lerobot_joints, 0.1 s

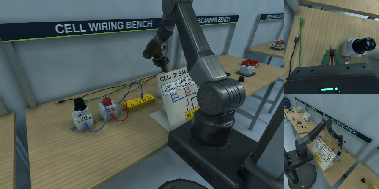R joints 11 54 76 -41 54 94, 618 -277 133, -6 -53 -85, -97 -16 16, 13. Torso joints 544. Base. Camera -154 504 553, 69 -51 -51, -59 -81 2
{"j1.pos": 10.8, "j2.pos": 54.5, "j3.pos": 76.4, "j4.pos": -40.8, "j5.pos": 53.9, "j6.pos": 93.5, "grip.pos": 12, "t1.pos": 543.8, "forward.pos": 0.0, "left.pos": 0.0, "turn_left.pos": 0.0}

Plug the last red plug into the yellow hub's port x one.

{"j1.pos": 7.2, "j2.pos": 49.7, "j3.pos": 75.2, "j4.pos": -28.2, "j5.pos": 61.4, "j6.pos": 77.6, "grip.pos": 0, "t1.pos": 543.8, "forward.pos": -0.1, "left.pos": 0.0, "turn_left.pos": 0.0}
